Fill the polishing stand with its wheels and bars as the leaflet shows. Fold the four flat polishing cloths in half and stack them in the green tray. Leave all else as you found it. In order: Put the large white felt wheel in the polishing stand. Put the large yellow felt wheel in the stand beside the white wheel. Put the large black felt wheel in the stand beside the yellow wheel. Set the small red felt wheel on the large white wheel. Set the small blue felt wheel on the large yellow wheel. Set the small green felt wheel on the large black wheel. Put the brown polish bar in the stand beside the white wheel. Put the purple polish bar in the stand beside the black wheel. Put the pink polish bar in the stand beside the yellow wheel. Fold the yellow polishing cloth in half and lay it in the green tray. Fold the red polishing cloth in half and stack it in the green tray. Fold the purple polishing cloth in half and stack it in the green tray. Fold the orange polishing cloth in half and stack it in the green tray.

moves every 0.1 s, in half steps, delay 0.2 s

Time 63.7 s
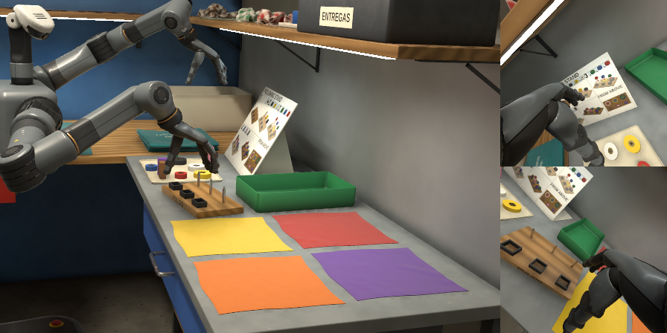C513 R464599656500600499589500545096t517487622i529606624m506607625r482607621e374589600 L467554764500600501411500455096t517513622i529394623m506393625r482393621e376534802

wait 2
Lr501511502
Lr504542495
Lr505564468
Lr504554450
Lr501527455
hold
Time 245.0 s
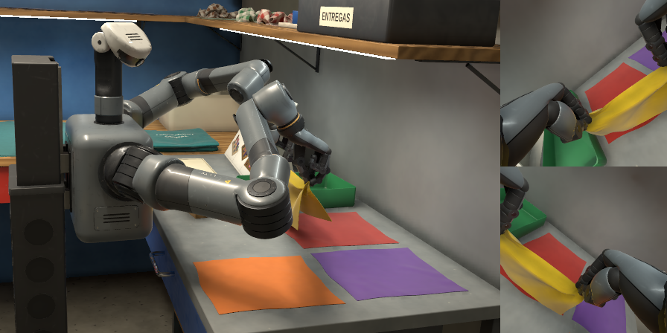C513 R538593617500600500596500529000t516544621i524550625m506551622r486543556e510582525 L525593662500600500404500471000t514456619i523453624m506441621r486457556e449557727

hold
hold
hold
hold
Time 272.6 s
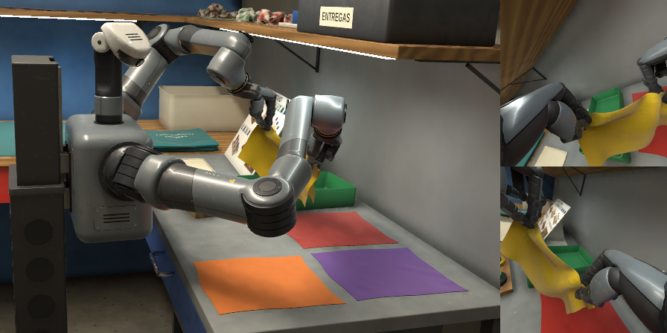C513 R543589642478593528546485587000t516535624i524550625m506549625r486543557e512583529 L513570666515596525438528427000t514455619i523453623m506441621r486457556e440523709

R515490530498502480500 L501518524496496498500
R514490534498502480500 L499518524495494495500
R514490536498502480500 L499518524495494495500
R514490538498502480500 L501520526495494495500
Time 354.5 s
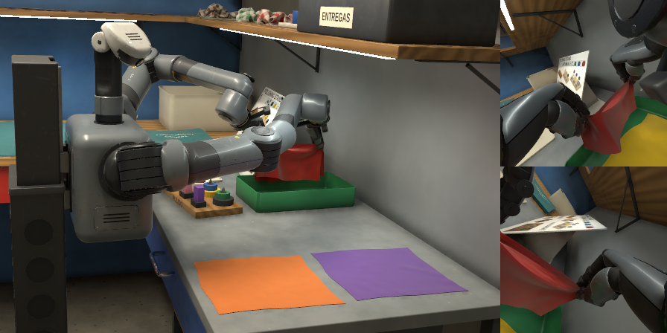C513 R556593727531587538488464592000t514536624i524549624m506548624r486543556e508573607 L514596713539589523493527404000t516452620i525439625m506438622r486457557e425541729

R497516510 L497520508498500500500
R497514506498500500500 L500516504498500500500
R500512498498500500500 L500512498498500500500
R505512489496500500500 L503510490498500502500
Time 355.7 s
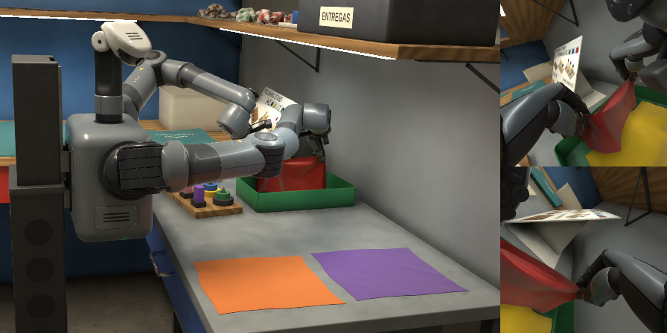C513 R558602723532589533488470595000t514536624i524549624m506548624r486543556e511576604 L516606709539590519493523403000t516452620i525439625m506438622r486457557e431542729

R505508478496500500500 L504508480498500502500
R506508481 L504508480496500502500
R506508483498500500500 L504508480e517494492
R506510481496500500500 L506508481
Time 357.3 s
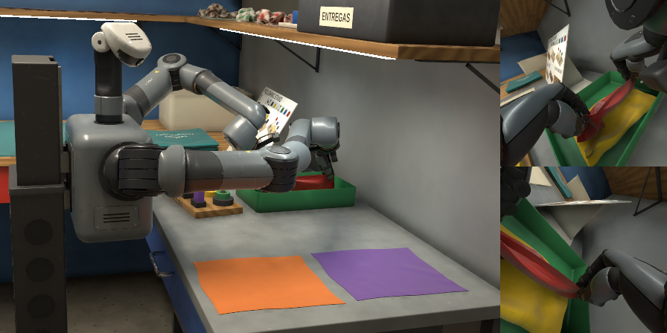C513 R563613707533591525488478597000t514536624i524549624m506548624r486543556e517581590 L520614693539591513493517402000t516452620i525439625m506438622r486457557e446544723

R503520488498500500500 L503514488498500502500
R503518488498500500500 L503516488
R503516488496500500500 L503516488498500500500
R503516490 L503514490
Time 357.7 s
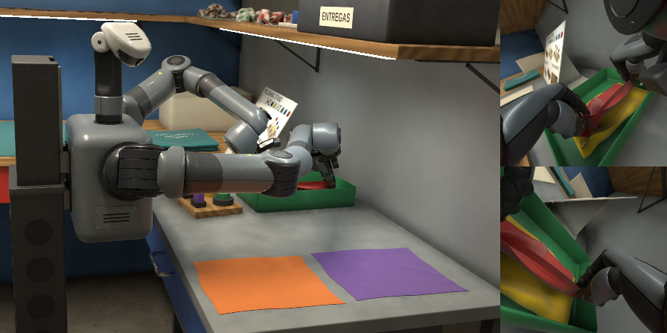C513 R564617704534591523488480597000t514536624i524549624m506548624r486543556e518582587 L521618690538592512493515401000t516452620i525439625m506438622r486457557e449545721

R503514494 L501510494498500500500
R502510496498500500500 L500506496
R500506498
hold
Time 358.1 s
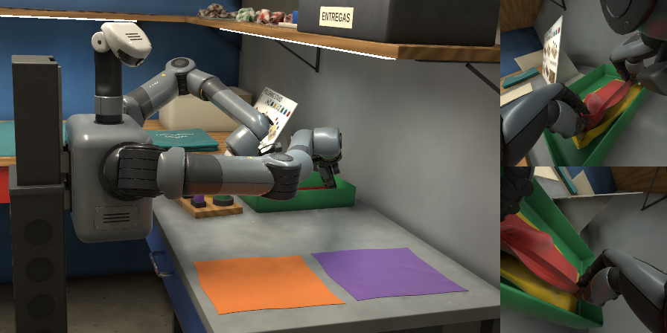C513 R564620702534592522488481598000t514536624i524549624m506548624r486543556e518584586 L522621688538592511493514401000t516452620i525439625m506438622r486457557e452546720

hold
hold
R502498500 L498500500
R504498500 L496500498
R506498503 L496500498
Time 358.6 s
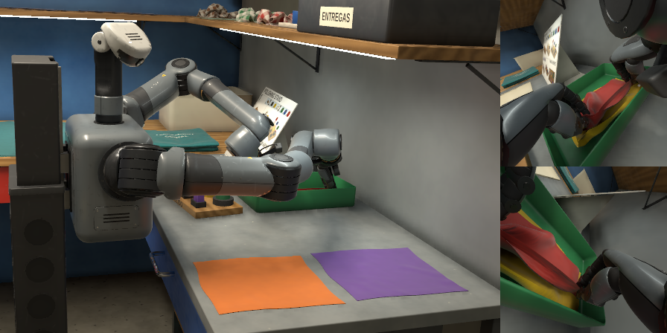C513 R564621701534592521488482598000t514536624i524549624m506548624r486543556e518584586 L522621687538592510493514401000t516452620i525439625m506438622r486457557e452546720

R506498503
R506500503 L496500500
hold
hold
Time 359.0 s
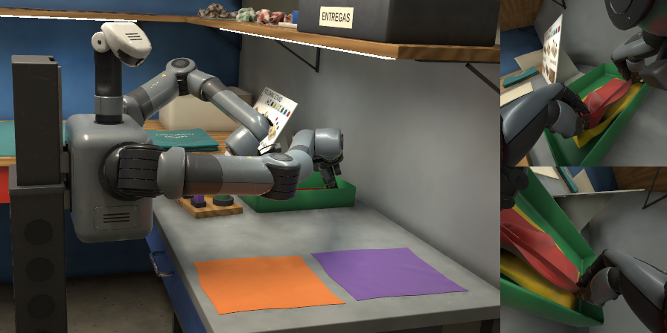C513 R565621702534592521488482598000t514536624i524549624m506548624r486543556e518584587 L522621687538592510493514401000t516452620i525438625m506438622r486457557e452546720

R502500498500500500500
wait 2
R504500500m500485491
Rt505525490i499491496m500494495r500499502 Lt503489495i499512496m500505498r500501502
Rt503505497i501508500m500509499r500499505 Lt502508502i500501499m500498501r500502506
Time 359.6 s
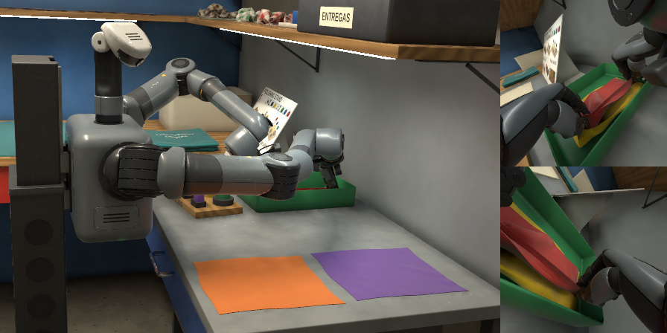C513 R566621702533592521488482598000t514536624i524549624m506548624r486543556e518584588 L521621687538592510493514401000t516452620i525438625m506438622r486457557e452546720

R502502500t503490499i502518501m500518500r500498509 Lt501522503i501493499m500493502r500501507
R502502500t503486500i502520500m500517500r500499507 Lt500525503i501492499m500492502r500501505
Rt501484501i502516500m500516501r500499505 Li501492500r500501505
Rt500493500i501507499m500508500r500499503 Lt500508501i500497501
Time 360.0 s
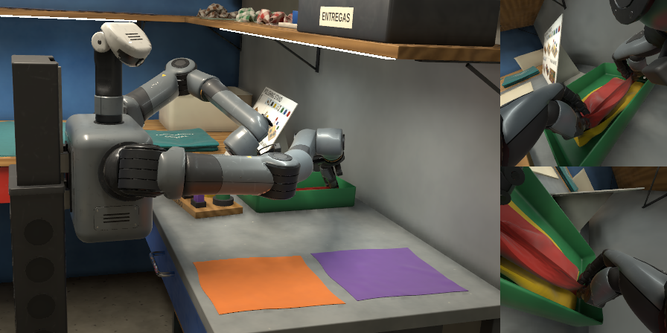C513 R566621702534592521488482598002t516537623i524555625m506556623r487542561e518584588 L521621687538592510493514401006t517459622i525438624m506436623r487459561e452546720

R500498500m500503501 L500498498
R500490500 L500490498t500499500r500500501
R500480500i500499500e502480500 L500480500
R498470498e504476500 L498470502
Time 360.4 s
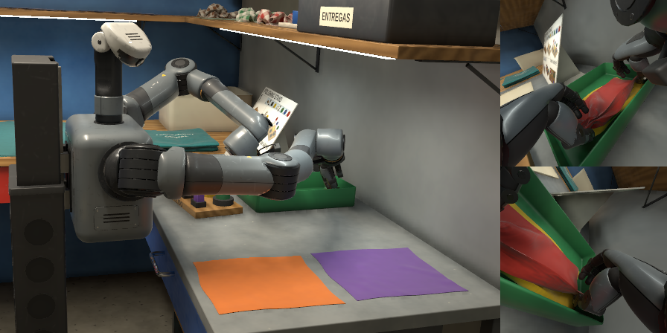C513 R566621702534592521488482598030t517524623i526570624m506570624r487540566e518584588 L521621687538592510493514401031t517477624i526430625m506430624r487460566e452546720

R498464500e502480502 L498464500
R500462498e500486500 L500462496
R501462494 L503464494
R503462492 L503464492
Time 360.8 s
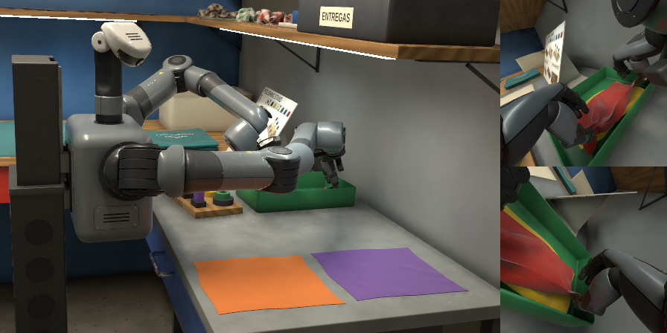C513 R566615702534592521488482598030t517524623i526569624m506570625r487540567e518580588 L521615687538592510493514401030t517476623i526430625m506430624r487460567e450544721

R503464490 L501466490
R501470490 L501470492
R501478492 L503476492
R500488496 L503486494
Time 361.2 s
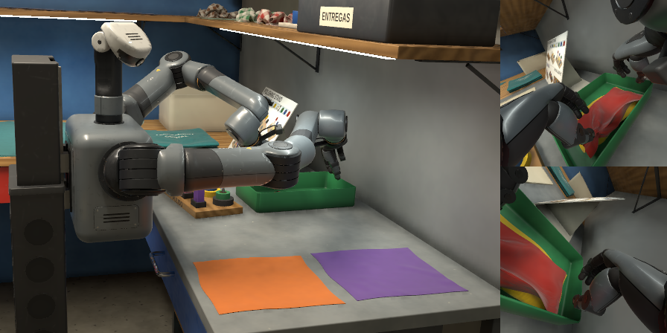C513 R567607700534592521488482598029t517524623i526569624m506570625r487540567e518577587 L522607685538592510493514401030t517476623i526430625m506430624r487460567e448541720

hold
hold
hold
R506498485498504502500t500494501i501507501m500506500 L501500494500504502500t500506500i501494500m500494500
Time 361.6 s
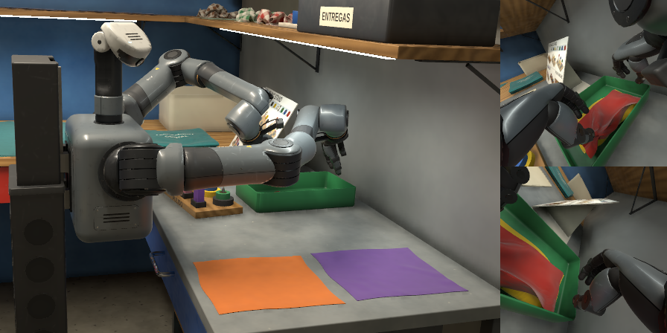C513 R567604699534592521488482598029t517524623i526569624m506570625r487540567e519576586 L522604684538592510493514401029t517476623i526430625m506430624r487460567e448540719

R512496467498510504500t500488501i501512501m500512500 L504498486498508502500t500511500i501489500m500489500
R516496452498516504500t500485500i501515500m500514499 L509496479498512504500t500515500i501485500m500486500
R517496442498518504500 L509496475499516506500
R518496432497520506500m500505500e509490441 L511498471499518506500
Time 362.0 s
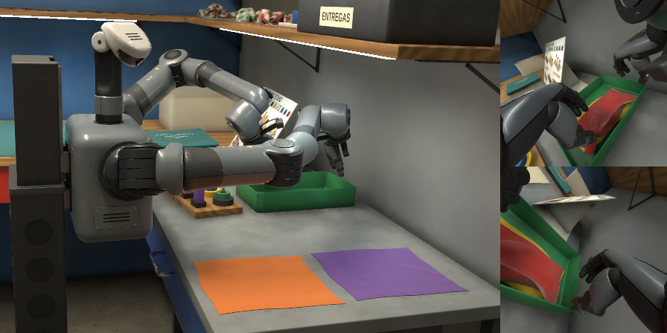C513 R569604695533593518493483598045t517516624i526578625m506578625r487540567e519575584 L523604682538592508489513401044t517483624i526423625m506423625r487460567e448540719

R519498428497520506500t500498500 L514498467499518506500
R519498426497522506500 L516496468499518506500
R519498424497522508500 L516496468499520506500
R517496425497520508500 L518498468499520506500
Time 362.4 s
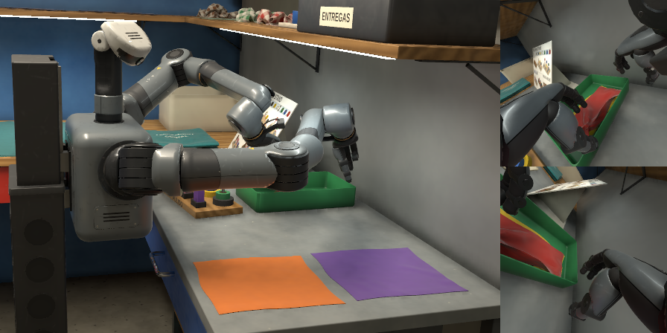C513 R573603680532594511509485598061t517508623i527585624m506585625r487540567e521574571 L525604676533594503475512404060t517492623i527415625m506415624r487460567e450540718

R515498425497520506500 L518498468499518506500
R515498425499522506500e492490445 L520498466499518506500e512494481
R515498425499522506500 L520498464501518506500e515496480
R515496425499520506500 L520498464502518504500
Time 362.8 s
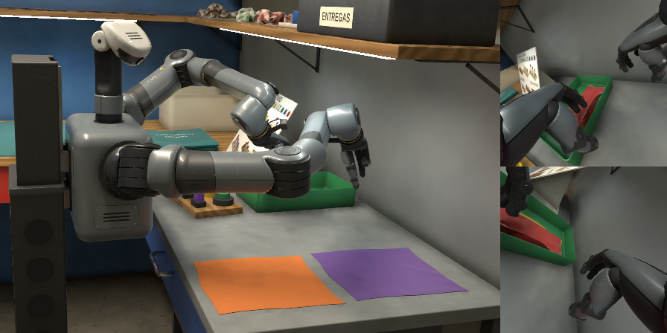C513 R576603663529596505525487596061t517508624i527585624m506585625r487540567e521574558 L529603669529596498461510408060t517492623i527415625m506415624r487460567e453540715

R513498425497520508500 L522500464500518504500
R513500427499520508500 L525498463501518506500
R511500425499520506500 L525498461501518506500
R511498425499520506500 L525500461502516504500
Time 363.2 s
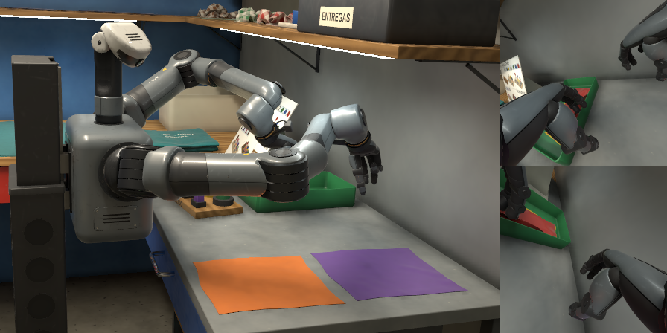C513 R580603647524597500541490591061t517508624i527585624m506585625r487540567e519572547 L534603661524597495449508414060t517492623i527415625m506415624r487460567e457540711

R511498425499520506500e479488453 L525500461502516504500
R511500425499520506500e477484455 L527500457502518504500
R509502423501520506500 L530500455502518504500
R510504417501520506500 L530502451501518506500
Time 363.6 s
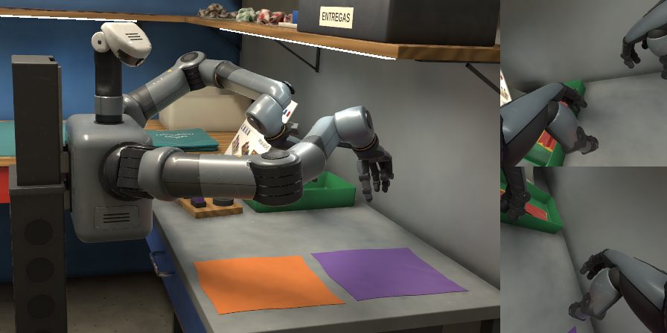C513 R582602630520598497554491583061t517508624i527585624m506585625r487540567e515571536 L540603652519598494438507422060t517492623i527415625m506415624r487460567e462540706

R510504413501520506500 L533504445501518506500
R511506411501520506500 L535508444502518504500
R511508409501522506500 L537510440502518504500
R511510409501522506500 L538510438503518504500
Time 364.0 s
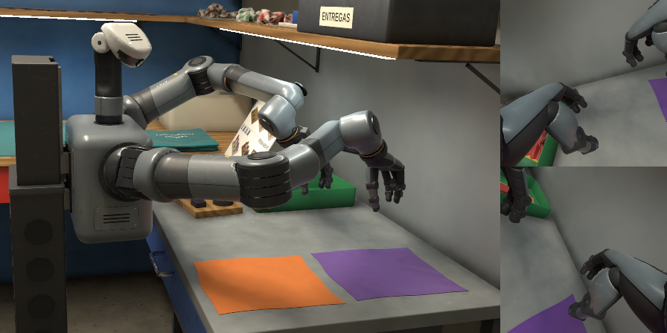C513 R584604612515599495567493574061t517508624i527585624m506585625r487540567e509569525 L547604641513599493428505431060t517492623i527415625m506415624r487460567e468543699

R509512410501520506500 L538510438503518504500
R509512410503520506500 L538512438504518502500
R508512412503520506500 L538514438502518502500
R508514418502520504500e467484474 L537516440502518502500
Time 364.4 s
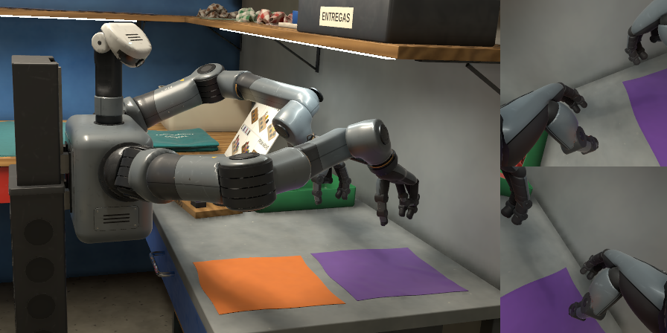C513 R586606592510599495578495562061t517508624i527585624m506585625r487540567e501568516 L555606628508599494419503442060t517492623i527415625m506415624r487460567e475546688

R505516422502520504500 L537516444504516502500
R504516430502518504500 L534516448504514502500
R504518434503516504500 L530516449502514502500
R503518444503514504500 L527518457502514502500
